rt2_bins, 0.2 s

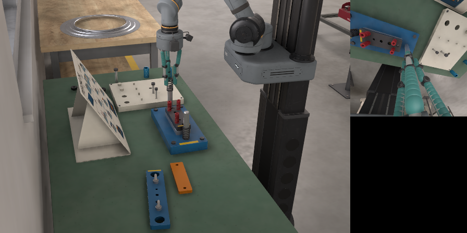R 383 -23 172, 0 1 -100, 90 -43 0, 25. Base. Camera 685 1518 879, -18 -86 -48, -98 20 1

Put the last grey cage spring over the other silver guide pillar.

0 128 128 110 128 128 128 217 128 128 128
